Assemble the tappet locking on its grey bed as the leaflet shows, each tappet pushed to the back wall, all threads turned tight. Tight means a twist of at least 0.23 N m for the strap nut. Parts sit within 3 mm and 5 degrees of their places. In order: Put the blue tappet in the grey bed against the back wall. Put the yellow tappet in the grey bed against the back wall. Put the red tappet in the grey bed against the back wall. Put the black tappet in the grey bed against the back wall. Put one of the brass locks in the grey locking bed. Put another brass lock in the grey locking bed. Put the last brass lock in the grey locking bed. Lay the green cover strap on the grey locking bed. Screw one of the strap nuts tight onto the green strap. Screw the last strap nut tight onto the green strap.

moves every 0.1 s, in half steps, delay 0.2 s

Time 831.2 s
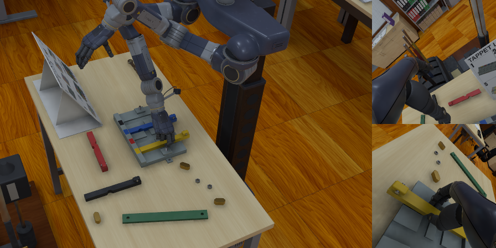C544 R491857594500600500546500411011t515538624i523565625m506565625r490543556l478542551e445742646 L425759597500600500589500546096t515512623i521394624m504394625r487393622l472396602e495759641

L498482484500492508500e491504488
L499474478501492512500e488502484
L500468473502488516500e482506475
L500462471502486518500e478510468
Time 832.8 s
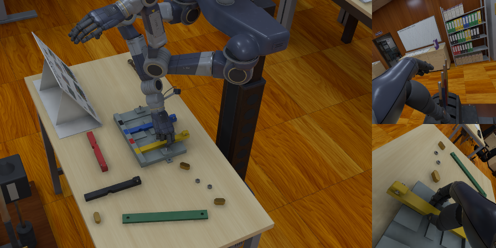C544 R491857594500600500546500411011t515538624i523565625m506564625r490543556l478542551e445742646 L423720576441580489552548570096t515512623i521394624m504394625r487393622l472396602e481768608

L525478511474508510500e502512401
L532494513464512502500e509508395
L535510511456516494500e519506391
L536526504448514487500e530504387
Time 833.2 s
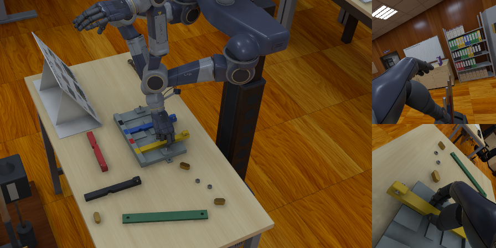C544 R491857594500600500546500411011t515538624i523565625m506564625r490543556l478542551e445742646 L427714577432570478549566557096t515512623i521394624m504394625r487393622l472396602e480770588

L532538495445512482500e540500386
L525548482448508479500e549500391
L518554469455504481500e559500397
L509560459464502484500e568502403
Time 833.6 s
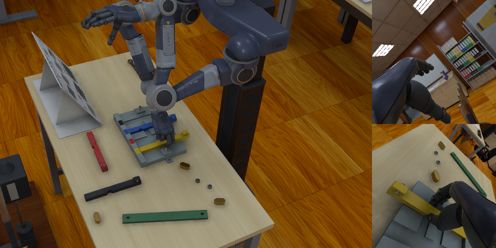C544 R491857594500600500546500411011t515538624i523564625m506564625r490543556l478542551e445742646 L434720577436564457561576524096t515512623i521394624m504394625r487393622l472396602e486771564

L503566450470500484500e576500411
L501572442478498484500e584500418
L503580440484500483500e592500424
L509588439490500482500e597504431
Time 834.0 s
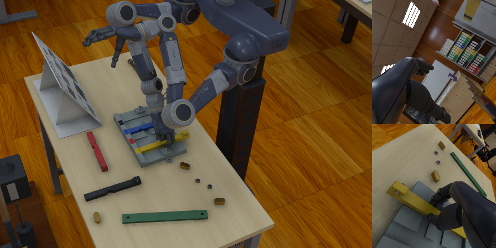C544 R491857594500600500546500411011t515538624i523564625m506564625r490543556l478542551e445742646 L435734566444558441570571503096t515512623i521394624m504394625r487393622l472396602e501771542

L518598436494500481500e600504445
L527606437499498478500e604504450
L535610439505498476500e602502463
L546612442509498475500e603502473
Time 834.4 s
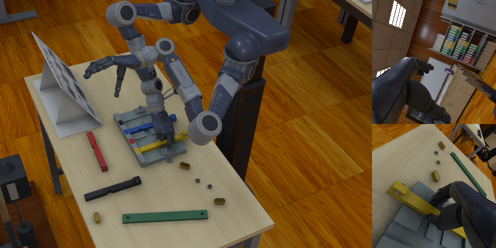C544 R491857594500600500546500411011t515538624i523564625m506564625r490543556l478542551e445742646 L438756551453561436580560499096t515512623i521394624m504394625r487393622l472396602e522771527

Rt503524490i500490497 L556614448513496475500e602500479
L564614455519494475500e598500488
L570610464522494479500e596500497
L576604473524494480500e595498503
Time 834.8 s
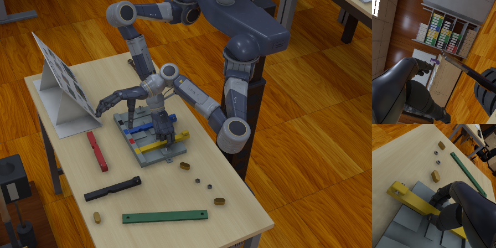C544 R491857594500600500546500411011t515538624i524564625m507564625r490543556l478542551e445742646 L450782539468573440590544505096t515512623i521394624m504394625r487393622l472396602e546771520

L578596482527492482500e586498509
L578590493527490484500e579498513
L578582499528488486500e572502519
L576574508528488488500e566504522
